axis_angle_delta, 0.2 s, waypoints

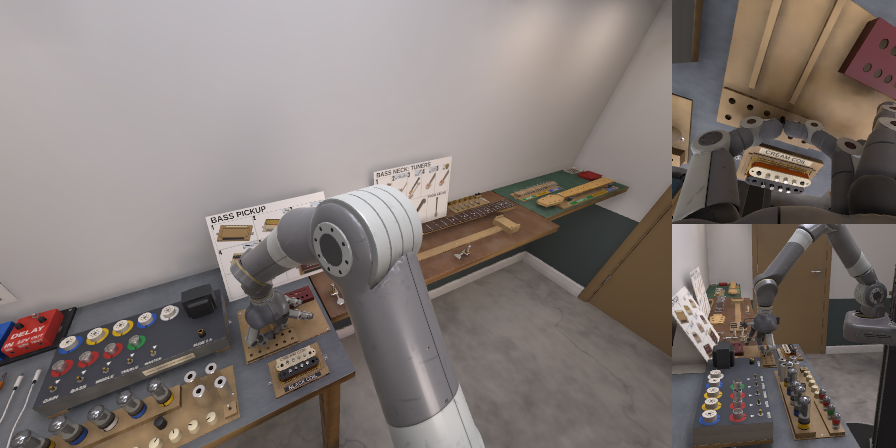R 478 315 24, 2 -2 -100, 67 -74 3, 1, tips 0 -14 158, 30 120 161, 0 10 160, -30 115 165. Base. Camera 28 153 745, 81 -4 -58, -5 -100 0

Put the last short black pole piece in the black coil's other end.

position: 0.0 0.0 1.1; gripper: 0.0; thumb: 0.0 0.4 -0.2; index: 0.0 -0.8 0.6; middle: 0.0 -0.5 -0.3; ring: 0.0 -0.5 0.3
base: 0.0 0.0 0.0
